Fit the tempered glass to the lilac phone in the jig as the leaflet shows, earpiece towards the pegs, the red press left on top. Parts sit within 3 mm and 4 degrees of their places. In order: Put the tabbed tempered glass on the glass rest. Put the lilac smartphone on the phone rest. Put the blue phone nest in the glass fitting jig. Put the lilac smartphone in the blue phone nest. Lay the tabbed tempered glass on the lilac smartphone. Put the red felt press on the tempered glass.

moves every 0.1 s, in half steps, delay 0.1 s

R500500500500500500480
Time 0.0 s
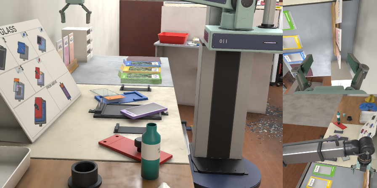C517 R431543636500600500400500507096e456490639

R504504489500498500500
R511512473500496500500
R523522451498490500500
R534532426498486498500
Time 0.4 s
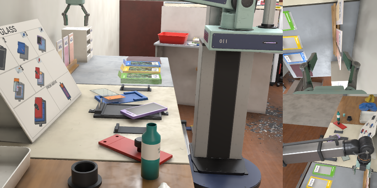C517 R432544634500600500400500506076e456490638

R544540405498482498500
R551546392498480498500
R554548385498478498500
R555550381496476499500
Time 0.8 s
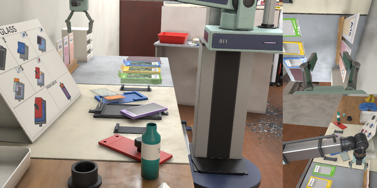C517 R439550619501600499400501496076e462495627

R555550379496476499500
R555550379496476501500
R555552379496478501500
R557552380496478499500
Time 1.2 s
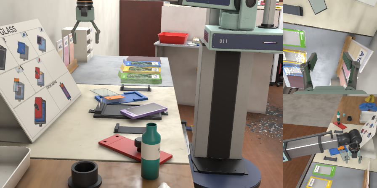C517 R448558600501600497401501483076e470502612

R557550380496478499500
R557552380496476499500
R555550379496476499500
R555550379496476501500
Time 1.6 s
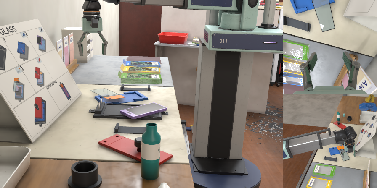C517 R457567580502600496404501471076e477510596

R554550383496478501500
R551548390496480501500
R546546403496482499500
R538544417496484499500
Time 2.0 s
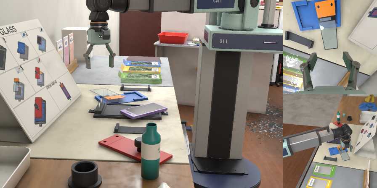C517 R466575562502600494409500459076e485517580

R528540437496486499500
R518538460498490500500
R510530478498494500500
hold
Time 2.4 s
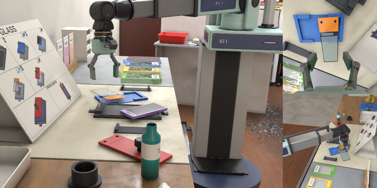C517 R470581552503600493412500453076e488523571

hold
hold
hold
R502518498
R503538495
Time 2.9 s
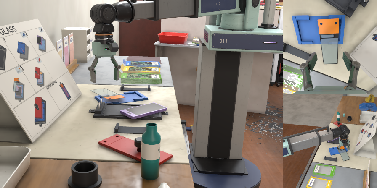C517 R471583551503600493412499452076e489524570

R503552495
R502554498500498500500
R500546500
R500536500
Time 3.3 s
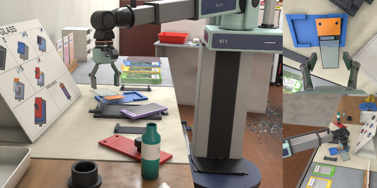C517 R471589551503600493412499452076e489530570

R500522500
hold
hold
R500502500
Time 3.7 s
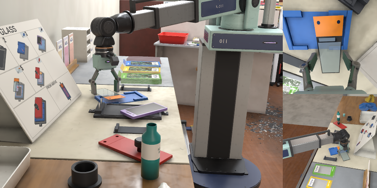C517 R471594551503600493413499451076e489534570

hold
hold
R500500500500500500482
hold
hold
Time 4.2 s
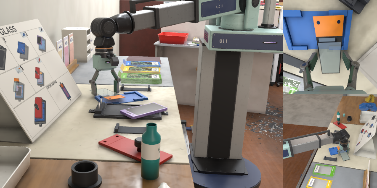C517 R471594551503600493413499451067e489534570

hold
R500494500500502500500
R500484500500506500494
R502474502500518498500
R505466505502538498500
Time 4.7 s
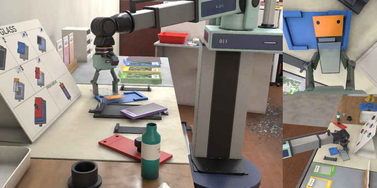C517 R471593551503600493412499452063e489534570

R515464511503564495500
R529464521505586495500
R541470530507602494500
R550480537507610494500
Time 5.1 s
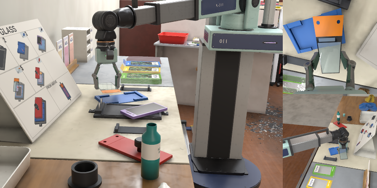C517 R473588552503600493402502479063e491529571

R553488540507614496500
R555494540507616496500
R557498541507618496500
R557500541505618497500
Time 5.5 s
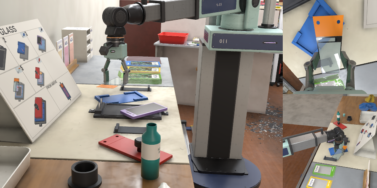C517 R481585559502600495408503540063e500526576

R557502541506618499500
R555502542506616499500
R553506538506610499500
R546512534504598499500
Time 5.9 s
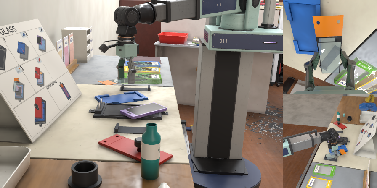C517 R490585565501600498452502587063e510526582

R534518526502578500500
R522524516502554500500
R510528508502532500500
R503528504
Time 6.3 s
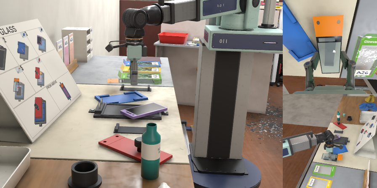C517 R496588570500600500497500600063e516528585

R500522502
hold
hold
hold
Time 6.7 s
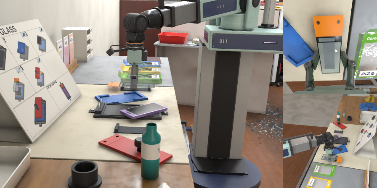C517 R497592570500600500504500600063e516531586

hold
R500500500500502500513
hold
hold
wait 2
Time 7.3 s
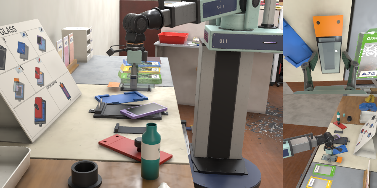C517 R497592570500600500504500600076e516532586

hold
R500490500
R500472500
R502450487500494500505
R504432469500486500500
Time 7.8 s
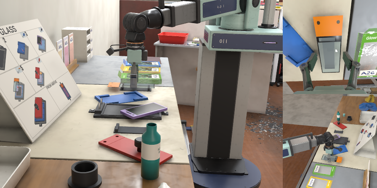C517 R497590570500600500504500600076e516530586

R508434437500476500500
R511452404500468500500
R514474377500462500500
R515490362500460500500
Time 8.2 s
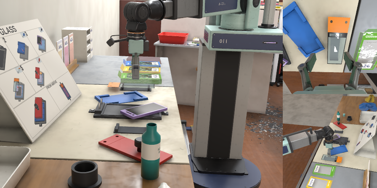C517 R498580563500600500494500600081e517522579

R516496358498460500500
R518498358498460500500
R518500358498460500500
R518500356500460500500
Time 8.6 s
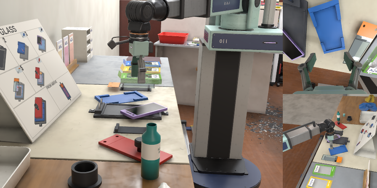C517 R500579540500600500472500596081e518521559

R516500360500462500500
R516500366500464498500
R515504381498468498500
R512510398498472498500
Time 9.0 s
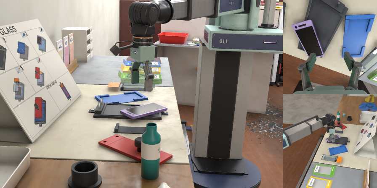C517 R503579518500600501452499588081e519521537

R510518420498476500500
R505524446498482500500
R504522469500488500500
R501516485
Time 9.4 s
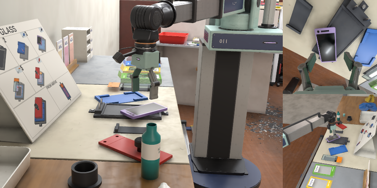C517 R505581504500600500440500580081e519523524

R501508494
hold
hold
hold
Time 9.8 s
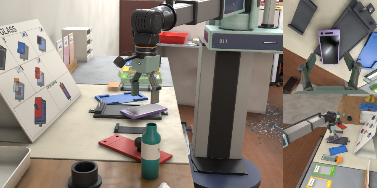C517 R505583502500600500438500578081e519525522

R500514500
R500528500
R500538500
R500538500
R500532500
